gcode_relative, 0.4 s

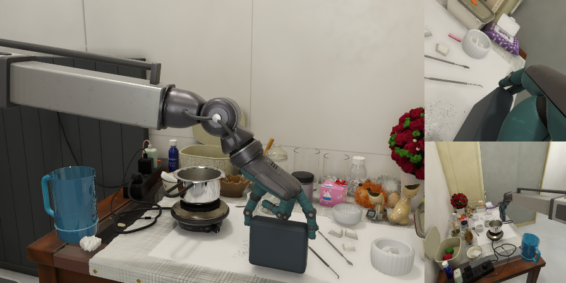R 898 133 99, -1 1 -100, 100 1 -1, 93, tips 16 -10 122, 22 113 115, 3 111 122, -8 26 68, -19 29 65. Camera 1027 -580 439, -33 91 -24, 94 34 0

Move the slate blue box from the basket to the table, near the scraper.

G91 G1 X0.4 Y-0.6 Z-12.3 A0.0 B0.0 C0.0 S91.4
